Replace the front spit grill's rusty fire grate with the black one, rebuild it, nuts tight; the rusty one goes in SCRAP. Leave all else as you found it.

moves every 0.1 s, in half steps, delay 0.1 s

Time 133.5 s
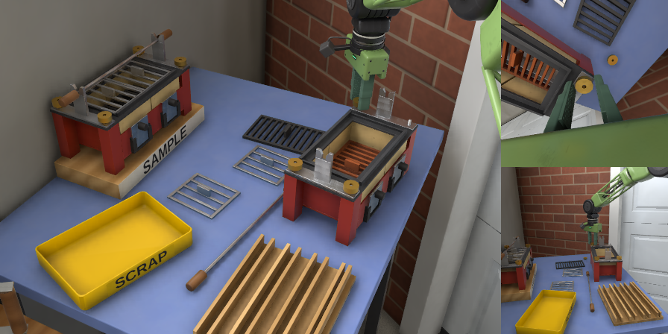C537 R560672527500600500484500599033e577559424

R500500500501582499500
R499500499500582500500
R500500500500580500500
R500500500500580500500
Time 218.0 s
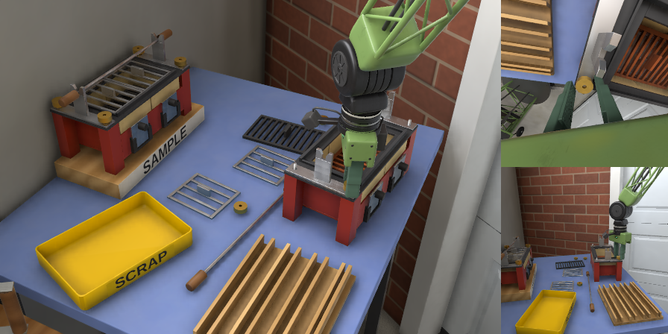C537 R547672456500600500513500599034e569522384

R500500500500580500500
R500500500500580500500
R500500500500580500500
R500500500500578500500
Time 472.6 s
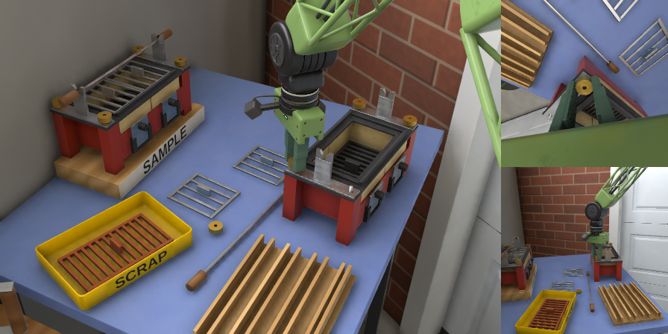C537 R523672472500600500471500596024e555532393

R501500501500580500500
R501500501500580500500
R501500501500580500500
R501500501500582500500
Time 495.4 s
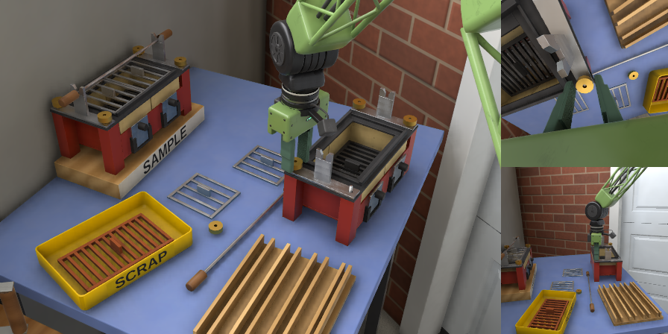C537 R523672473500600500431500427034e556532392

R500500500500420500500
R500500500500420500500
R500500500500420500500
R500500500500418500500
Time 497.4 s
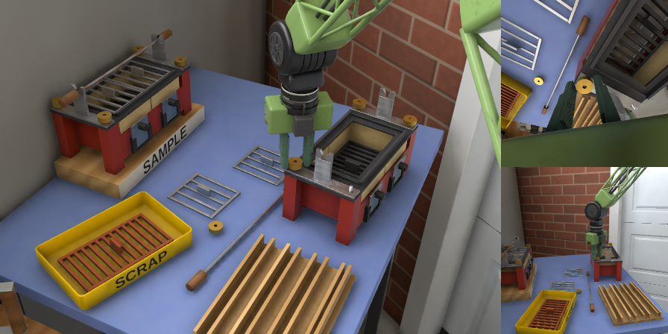C537 R523672473500600500599500517027e555532393

hold
hold
hold
R500500500500524500500
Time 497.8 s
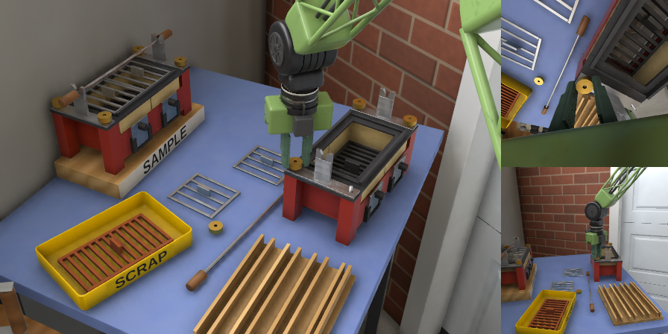C537 R523672473500600500599500517026e555532393

R500500500500558500500
R500500500500576500500
R500500500500580500500
R500500500500580500500
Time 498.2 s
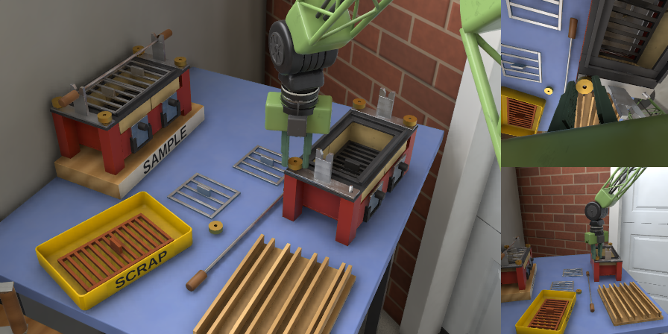C537 R523672473500600500598500480026e556532393

R500500500500580500500
R500500500500580500500
R500500500500582500500
R500500500500582500500
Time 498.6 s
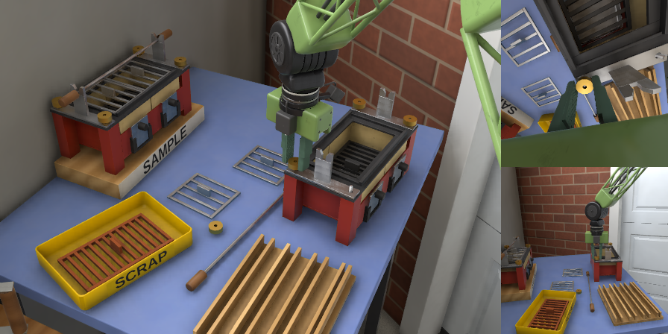C537 R523672473500600500569500427026e556532393

R500500500501580499500
R499500501501580499500
R499500501500580500500
R499500501500580500500
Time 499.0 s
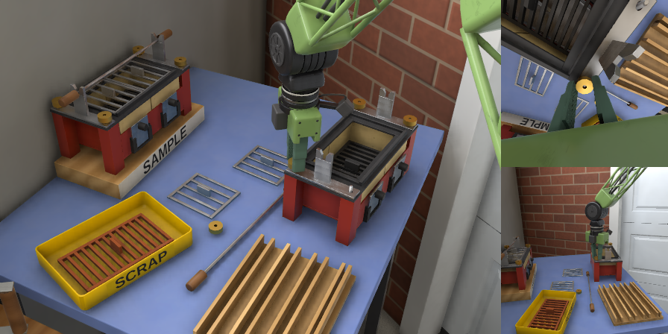C537 R523672473500600500521500402026e556532393

R499500501500580500500
R499500501500580500500
R499500501500582500500
R499500501500582500500
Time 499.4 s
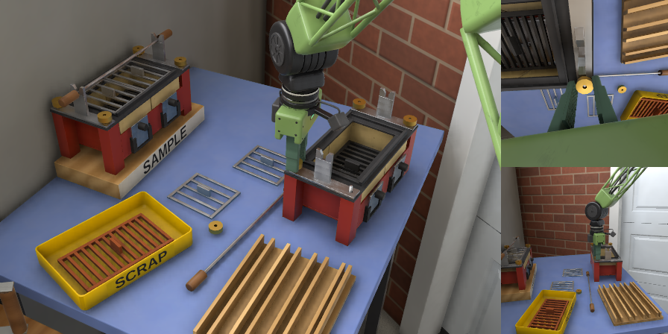C537 R523672472500600500461500408026e556532393

R499500501500580500500
R499500501500580500500
R500500503500580500500
R500500503501580499500
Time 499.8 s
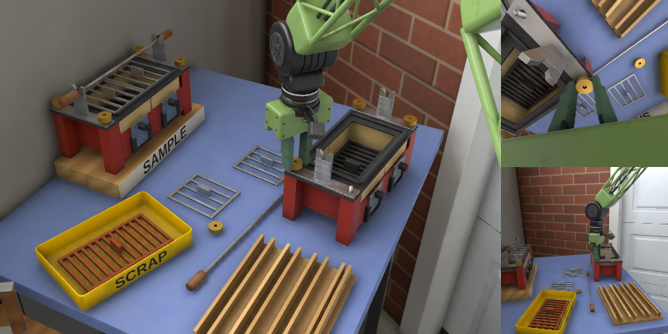C537 R523672472500600499415500448026e556532393

R500500503501580499500
R500500503501582499500
R500500503501582499500
R500500503501580499500
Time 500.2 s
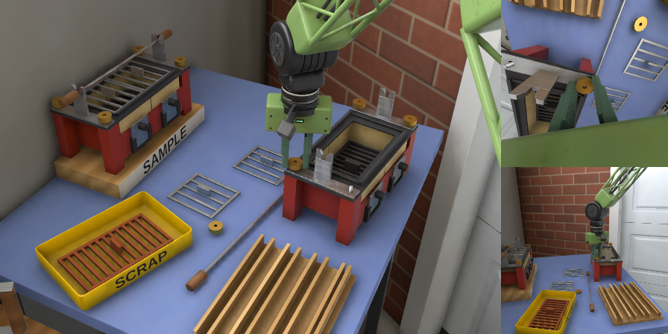C537 R523672472500600499401500515026e556532393

R500500503501580499500
R500500503501580499500
R501500501500580500500
R501500501500580500500
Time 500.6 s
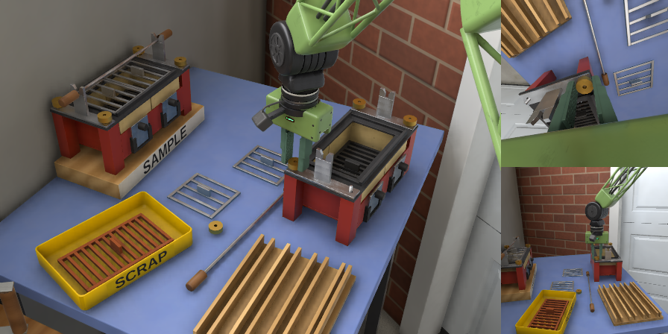C537 R523672472500600500428500569026e556532393

R501500501500580500500
R501500501500582497500
R501500501499582499500
R501500501500580500500
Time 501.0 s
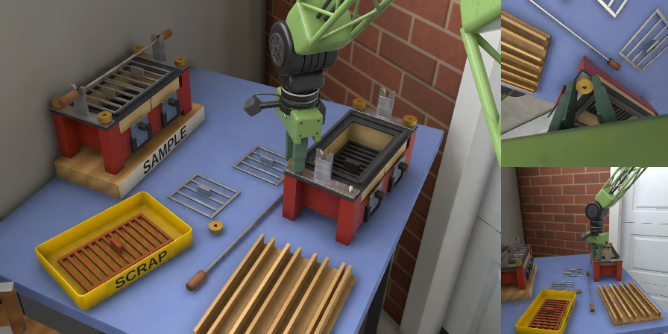C537 R523672472500600500482500598026e555532393

R501500501500580500500
R501500501500580500500
R501500501500580500500
R501500501500580500500
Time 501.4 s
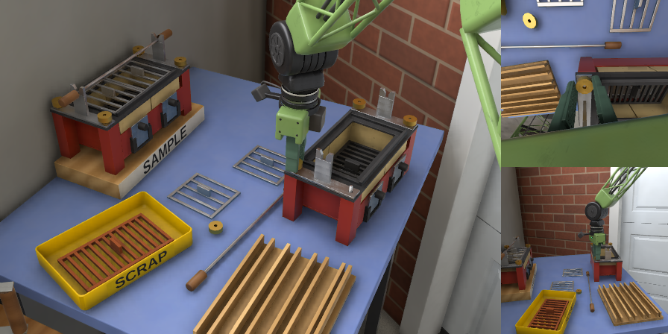C537 R523672473500600500542500591026e556532393

R501500501500578500500
R501500501500550500500
R500500500500518500500
hold
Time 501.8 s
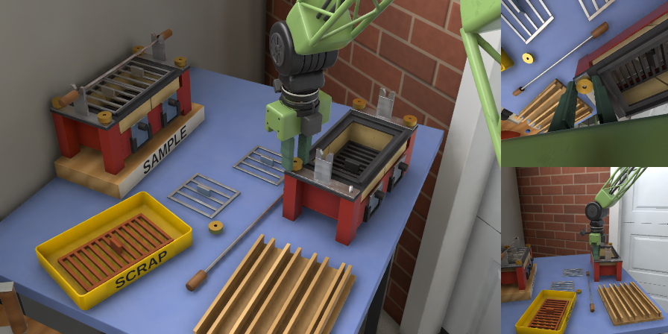C537 R523672473500600500580500559026e556532393

hold
R503500500500498500510
R503500500500498500507
hold
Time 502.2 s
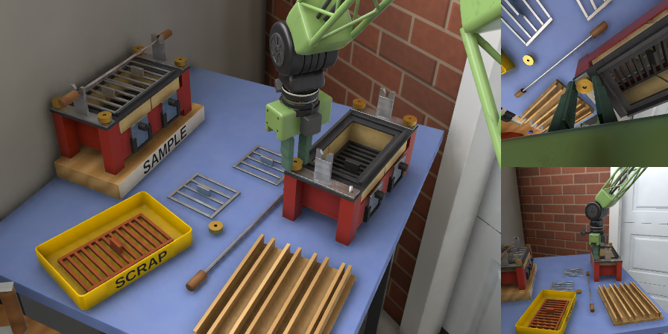C537 R523672473500600500582500557029e556532393

hold
R497500500500496500500
R500500500500470500500
R500500500500438500500
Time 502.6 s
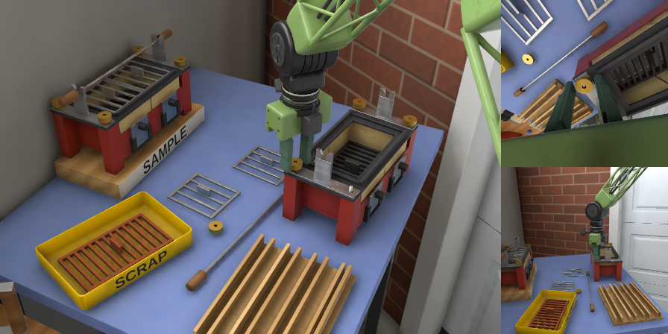C537 R523672473500600500581500558033e556532393

R500500500500422500500
R500500500500420500500
R500500500500420500500
R500500500500420500500
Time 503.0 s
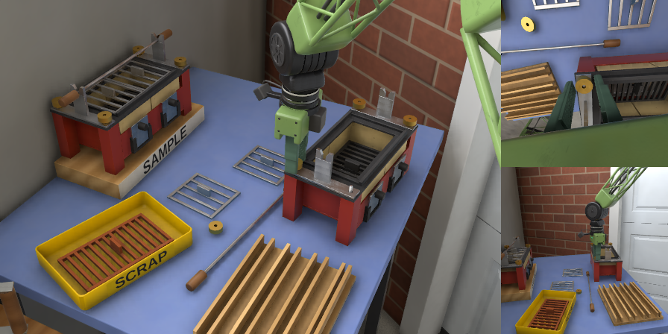C537 R523672473500600500540500591033e556532393

R500500500500420500500
R500500500500420500500
R500500500500420500500
R500500500500418500500
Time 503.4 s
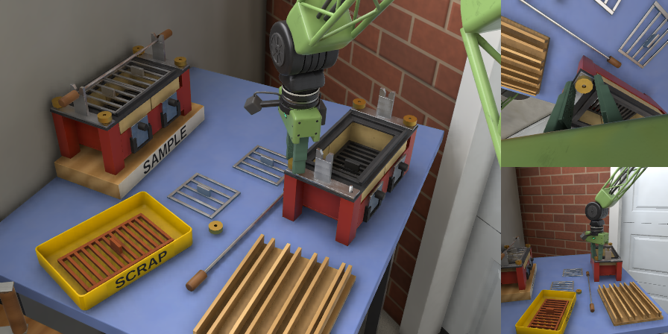C537 R523672473500600500473500596033e556532393

R500500500500418500500
R500500500500420500500
R500500500500420500500
R500500500500420500500
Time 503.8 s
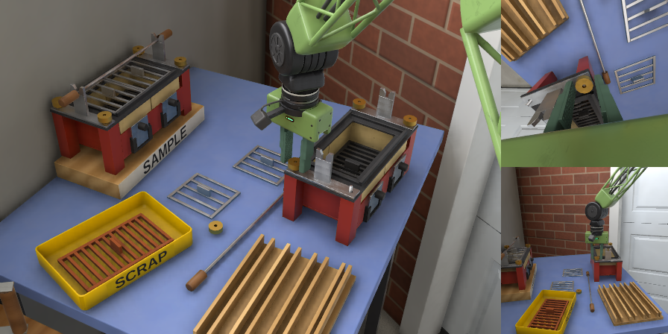C537 R523672473500600500422500562033e556532393

R500500500500420500500
R500500500500420500500
R500500500500420500500
R500500500500420500500
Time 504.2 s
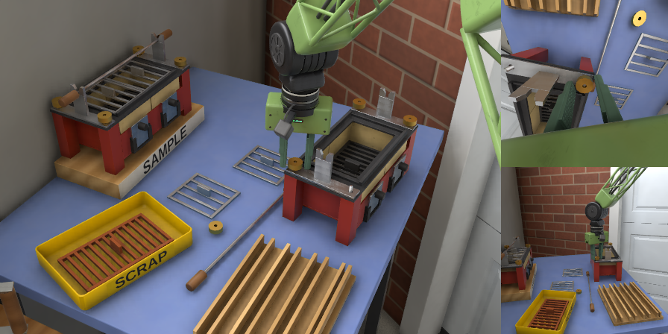C537 R523672473500600500400500505033e556532393

R500500500500420500500
R500500500500418500500
R500500500500418500500
R500500500500420500500
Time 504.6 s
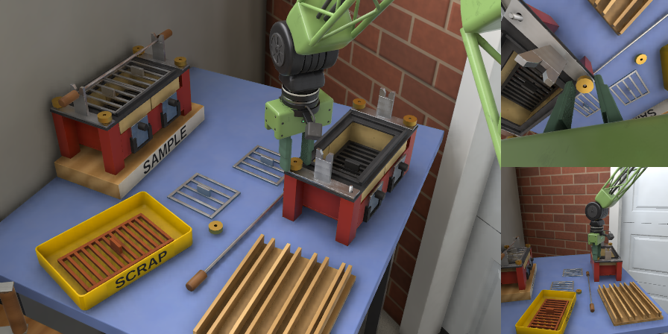C537 R523672473500600500412500453033e556532393

R500500500500420500500
R500500500500420500500
R500500500500420500500
R500500500500420500500
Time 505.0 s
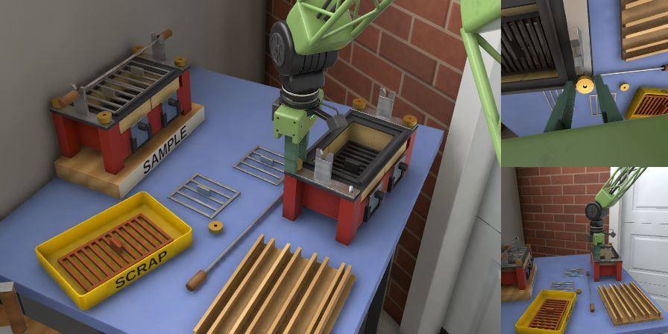C537 R523672473500600500455500411033e556532393

R500500500500420500500
R500500500500420500500
R500500500500420500500
R500500500500420500500
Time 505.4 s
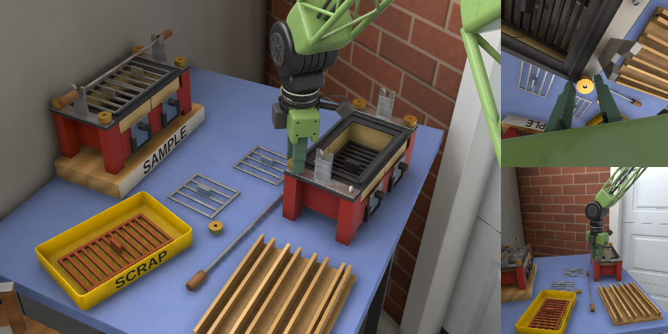C537 R523672473500600500523500403033e556532393

R500500500500418500500
R500500500500418500500
R500500500500420500500
R500500500500420500500
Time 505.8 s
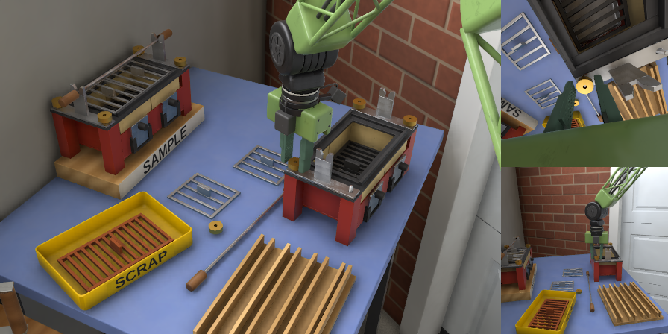C537 R523672473500600500575500434033e556532393

R500500500500420500500
R500500500500420500500
R500500500500420500500
R500500500500428500500
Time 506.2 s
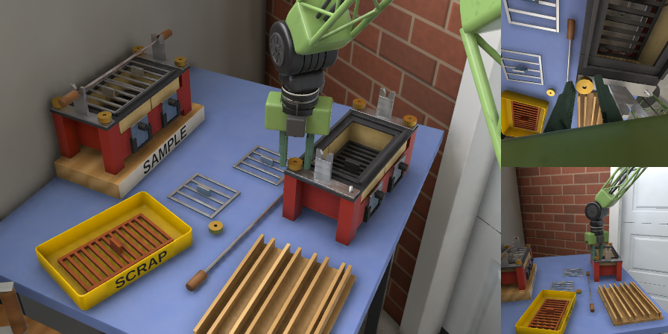C537 R523672473500600500599500490033e556532393

R500500500500456500500
hold
hold
R500500500500502500467
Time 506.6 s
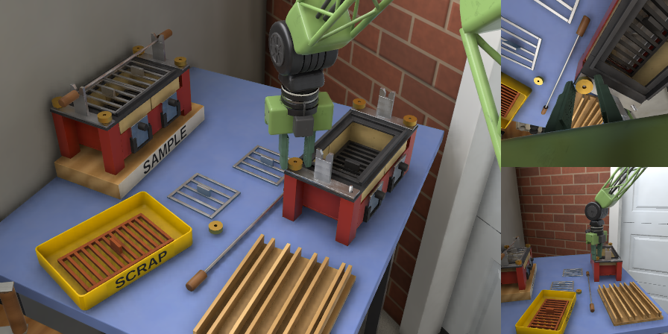C537 R523672473500600500599500517033e555532393

hold
R500500500500500500500
hold
hold
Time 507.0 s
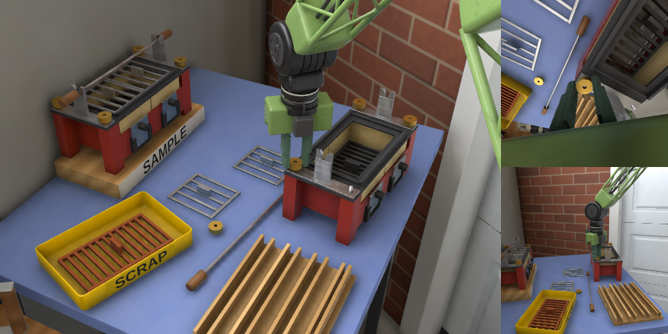C537 R523672473500600500599500517025e555532393

hold
R500498500500508500500
R500498500500538500500
R500498500500566500500
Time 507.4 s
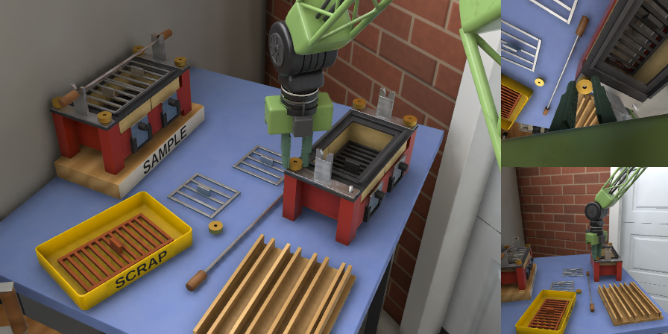C537 R523672473500600500599500510024e555532393

R500498500500578500500
R500498500500580500500
R500498500500580500500
R500498500500582500500
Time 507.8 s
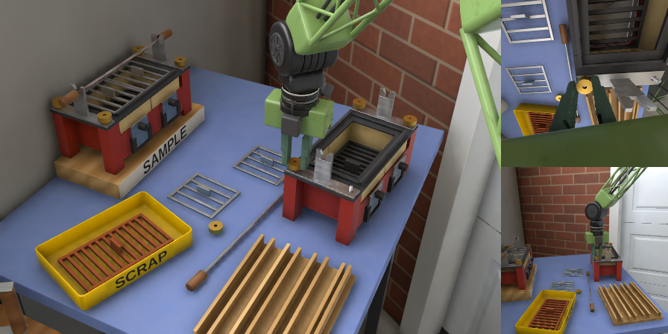C537 R523673473500600500588500453024e556532393

R500498500500582500500
R500498500500580500500
R500498500500580500500
R499498501500580500500
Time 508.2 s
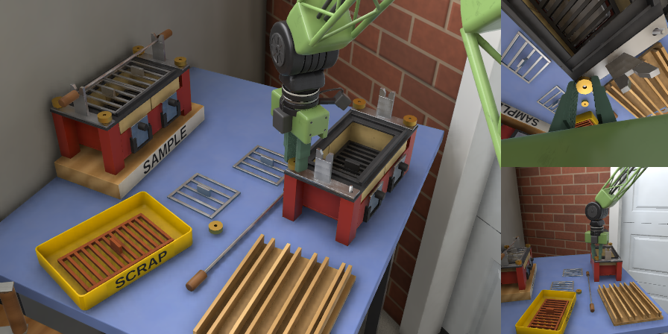C537 R523673473500600500551500414024e556532393

R499498501500580500500
R499498501500580500500
R499498501500580500500
R499498501500582500500
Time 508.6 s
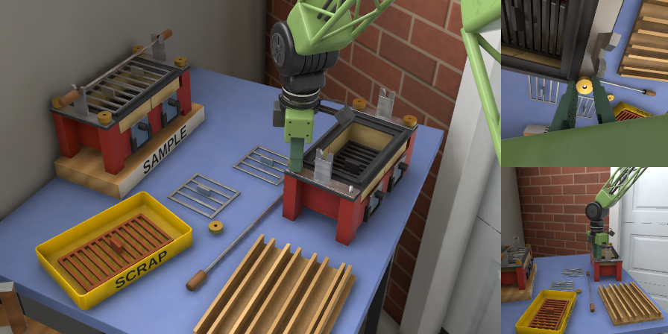C537 R523673472500600500485500401024e556532393

R499498501500582500500
R499498501500580500500
R499498501500580500500
R499498501499580499500
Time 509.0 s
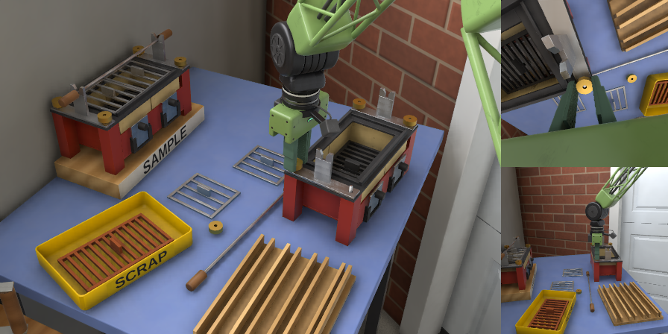C537 R523673472500600500436500423024e556532393

R499498501499580499500
R500498503500580500500
R500500503503580500500
R500498503501582499500
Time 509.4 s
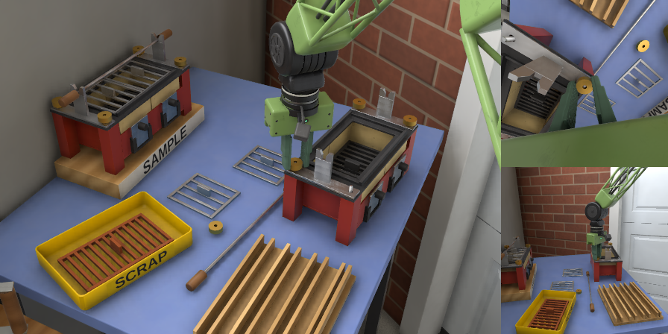C537 R523673472500600499402500482024e556532393

R500498503500582500500
R500498503500580500500
R500498503501580499500
R500498503501580499500
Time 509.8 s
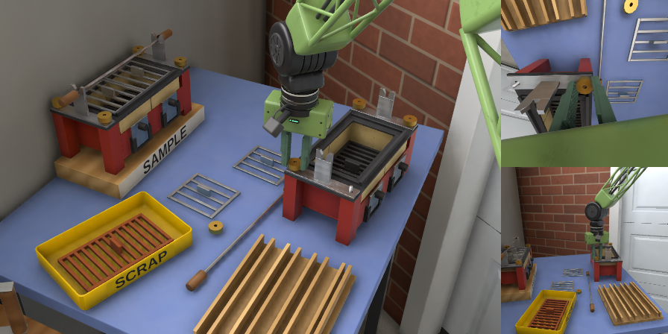C537 R523673472500600499410500543024e555532393

R500498503501580499500
R501498501501580499500
R501500501501580499500
R501500501500582500500
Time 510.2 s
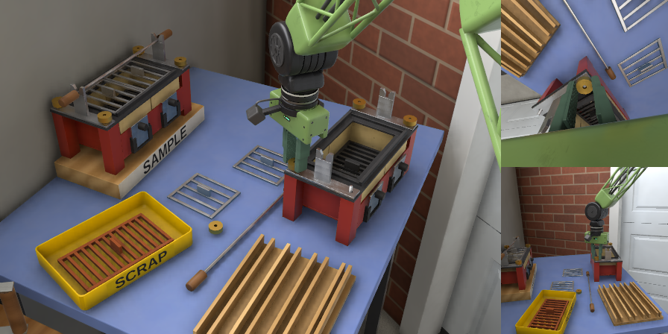C537 R523673472500600500451500587024e555532393

R501498501500582500500
R501498501501580499500
R501498501501580499500
R501498501500580500500
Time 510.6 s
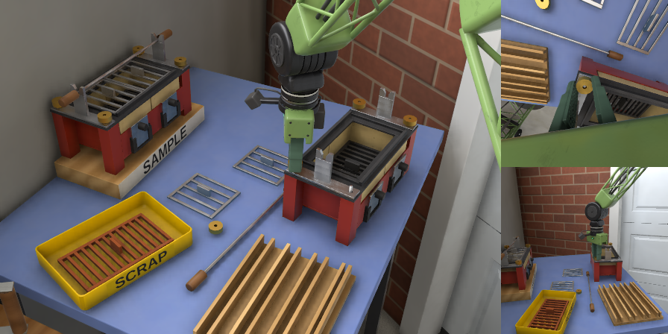C537 R523673473500600500511500599024e555532393

R501498501500580500500
R503498500500580500500
R503500500500580500500
R503500500500568500500
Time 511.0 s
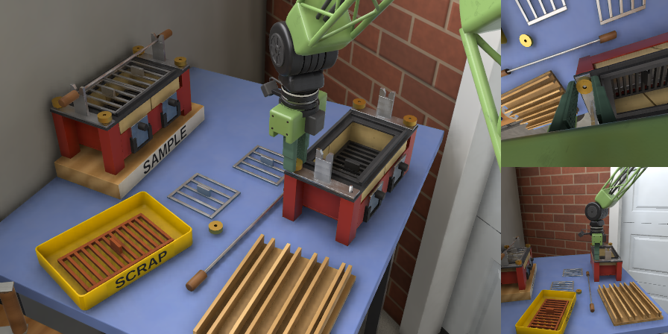C537 R523673473500600500560500580024e556532393

R501498499500536500500
R501498499500510500500
hold
hold
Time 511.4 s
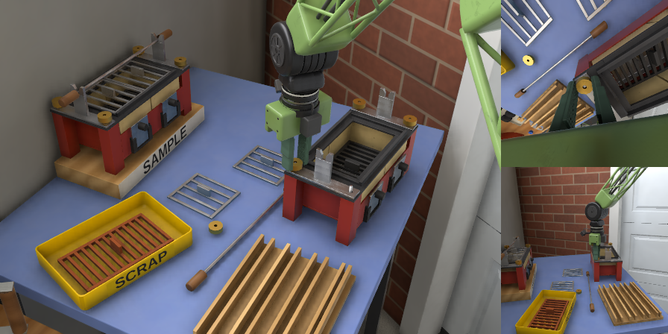C537 R523673473500600500582500557024e556532393

R503498500500500500510
R501498499500500500509
hold
R500502500
R500502500499486499500
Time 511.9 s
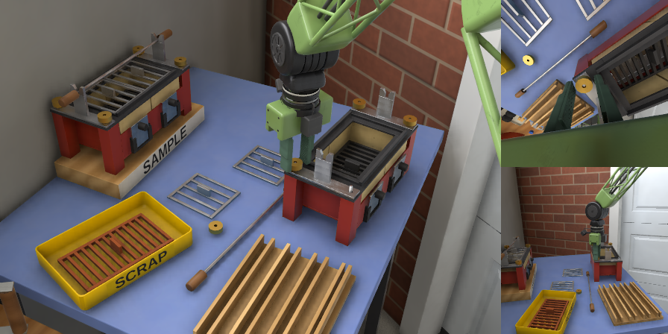C537 R523672473500600500583500556034e556532393

R500500500500454500500
R500500500500430500500
R500500500500422500500
R499500501500420500500
